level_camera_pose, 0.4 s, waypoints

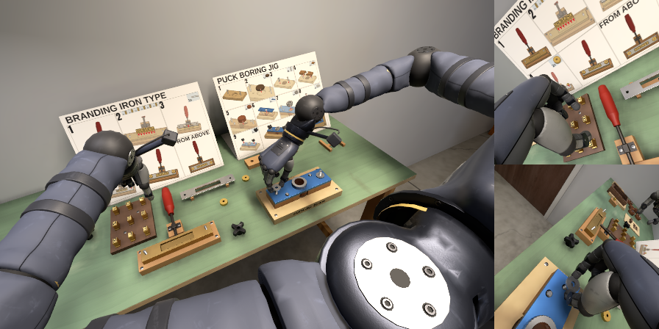R 39 492 452, -6 100 -3, -83 -7 -55, 9, tips 15 30 124, 15 63 125, 7 45 63, -10 42 56, -22 42 51. L -289 421 403, 0 100 0, 52 0 -85, 22, tips 15 -21 124, 15 -72 126, 6 -43 74, -10 -40 66, -22 -39 59. Base. Camera 1454, -6 67 74, 100 9 0
R510623363494600497417493445009t500500500i500500500m500500500r500500500l500500500 L428605351500600500552500415022t500500500i500500500m500500500r500500500l500500500 B500500500

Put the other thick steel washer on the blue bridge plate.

R510625363493600497417493445000t502510498i502490497m500499501r499500501l501499501 L428605351500600500552500415021i500501500
